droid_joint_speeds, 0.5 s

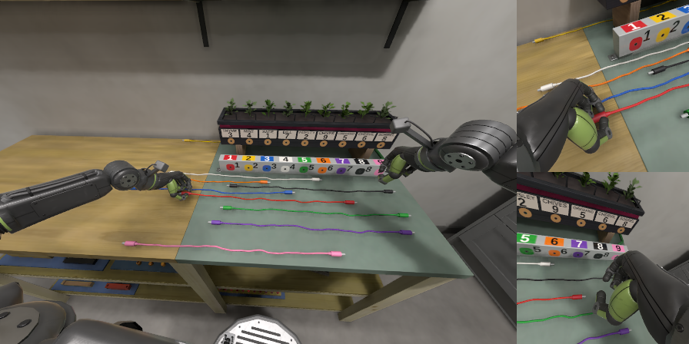R joints 97 63 -87 112 66 -72 77, 523 -254 159, 7 25 -97, 94 -33 -1, 8, tips 17 30 106, 18 64 107, 6 44 74, -10 40 66, -22 39 60. L joints 53 84 -69 108 82 -38 43, 456 347 13, -2 -44 -90, -99 -14 9, 2, tips 18 -34 106, 18 -57 108, 6 -44 65, -10 -41 58, -22 -41 53. Torso joints 389. Base. Camera 104 17 504, 72 14 -68, 20 -98 0

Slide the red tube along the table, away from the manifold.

[0.00, 0.00, 0.00, 0.00, 0.00, 0.00, 0.00, 0.91, 0.000, 0.000, 0.000, 0.000, 0.000, 0.000, 0.000, 0.000, 0.000, 0.000, 0.000, 0.000, 0.000, 0.000, 0.000, -0.12, 0.22, 0.02, -0.57, 1.11, -0.01, -1.30, 1.00, 0.000, 0.000, 0.000, 0.000, 0.000, 0.000, 0.000, -0.002, -0.003, 0.000, -0.002, -0.002, 0.000, -0.001, -0.003, 0.000, 0.000, 0.000, 0.000]
